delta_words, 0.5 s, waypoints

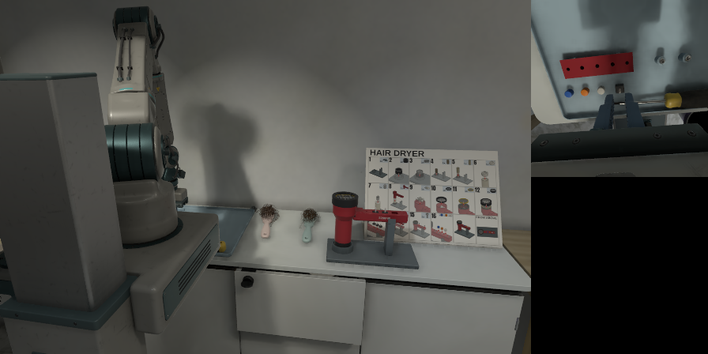R -305 494 1058, 0 100 0, 98 0 -20, 16. Base. Camera 557, -1 31 95, 100 2 0

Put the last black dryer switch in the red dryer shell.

R right 1 down 33 away 1 ccw 1
